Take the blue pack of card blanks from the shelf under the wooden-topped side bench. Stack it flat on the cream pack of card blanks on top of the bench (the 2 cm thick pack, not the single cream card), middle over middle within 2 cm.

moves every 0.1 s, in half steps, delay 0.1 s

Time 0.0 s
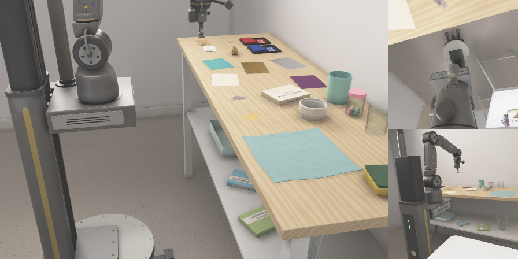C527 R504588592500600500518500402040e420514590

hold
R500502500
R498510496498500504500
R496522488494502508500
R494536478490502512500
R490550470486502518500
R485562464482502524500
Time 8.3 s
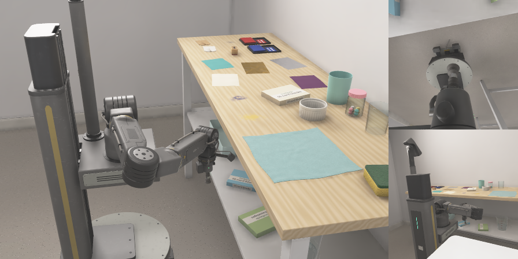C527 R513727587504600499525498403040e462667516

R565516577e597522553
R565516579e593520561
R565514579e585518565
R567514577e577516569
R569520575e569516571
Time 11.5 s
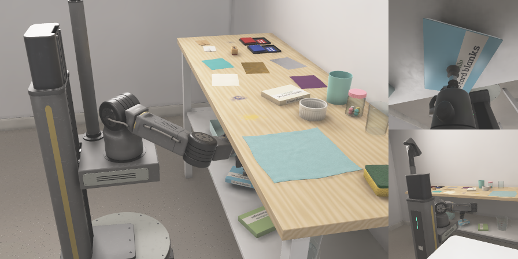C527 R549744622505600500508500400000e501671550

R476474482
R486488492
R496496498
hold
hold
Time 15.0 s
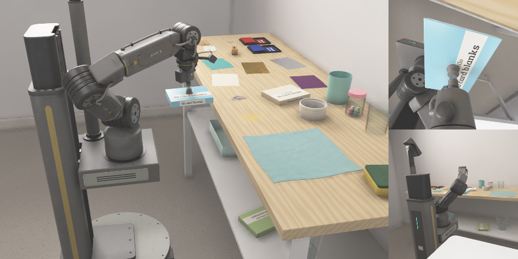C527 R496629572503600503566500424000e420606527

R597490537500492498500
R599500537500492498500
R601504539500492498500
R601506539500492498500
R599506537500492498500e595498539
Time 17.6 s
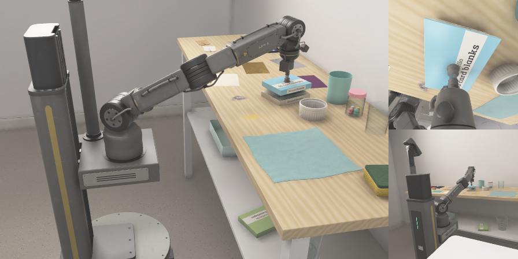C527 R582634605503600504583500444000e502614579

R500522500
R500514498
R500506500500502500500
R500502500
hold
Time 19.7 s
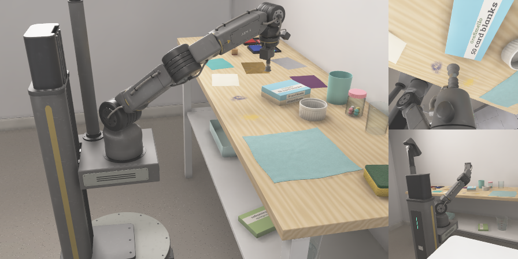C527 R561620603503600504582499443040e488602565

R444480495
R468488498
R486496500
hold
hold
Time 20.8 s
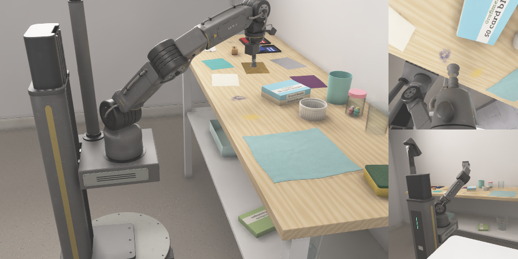C527 R550617602503600504582500443040e478596558

done
